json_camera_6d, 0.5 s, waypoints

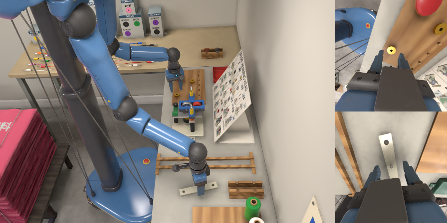R 131 313 1302, 9 71 70, 19 68 -71, 65. L 47 -130 1725, 9 71 69, 97 -23 11, 43. Base. Camera 1175, -9 -71 -69
{"right": {"position": [0.131, 0.313, 1.302], "rotation": [0.978, -0.194, 0.074, 0.187, 0.675, -0.714], "gripper": 0.065}, "left": {"position": [0.047, -0.130, 1.725], "rotation": [-0.236, -0.661, 0.712, 0.967, -0.228, 0.109], "gripper": 0.043}, "base": [0.000, 0.000, 0.000]}

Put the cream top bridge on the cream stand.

{"right": {"position": [0.132, 0.328, 1.317], "rotation": [0.978, -0.195, 0.072, 0.187, 0.674, -0.715], "gripper": 0.044}, "left": {"position": [0.048, -0.130, 1.725], "rotation": [-0.236, -0.662, 0.712, 0.968, -0.228, 0.109], "gripper": 0.044}, "base": [0.000, 0.000, 0.000]}
